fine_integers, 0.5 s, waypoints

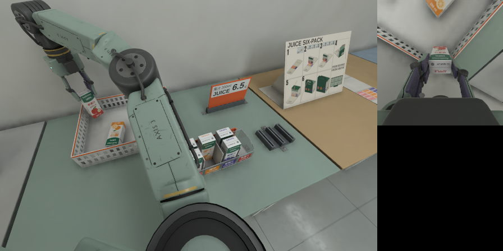R 600 542 972, 0 0 -100, -93 36 0, 47. Base. Head 15 48. Camera 232 21 1323, 65 17 -74, 26 -97 0
59988,54207,97192,17728,-25907,46,4682,0,0,0,2604,8362

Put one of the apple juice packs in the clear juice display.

59394,42714,102026,16358,-26801,37,4307,-9,-23,-1,2600,8337
